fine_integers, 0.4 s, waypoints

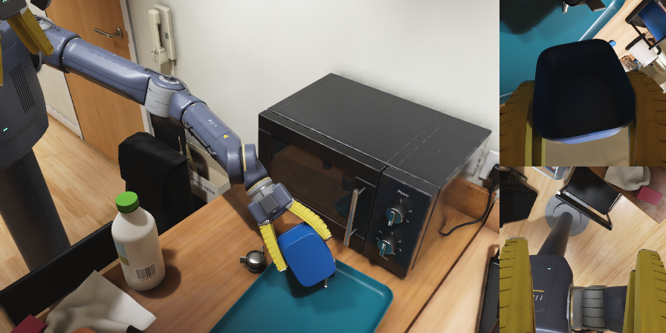R 311 -191 1398, -1 0 -100, -12 -99 0, 110. L 871 -234 1040, 67 -55 -50, 74 44 51, 90. Camera 861 -839 1738, -14 78 -62, 99 17 -1
31143,-19099,139771,-31339,1828,91,11013,87143,-23392,103979,12824,16565,-333,9025

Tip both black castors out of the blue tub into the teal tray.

33513,-18835,137537,-30365,4861,4144,7006,84382,-20444,106330,14657,14838,1452,8570
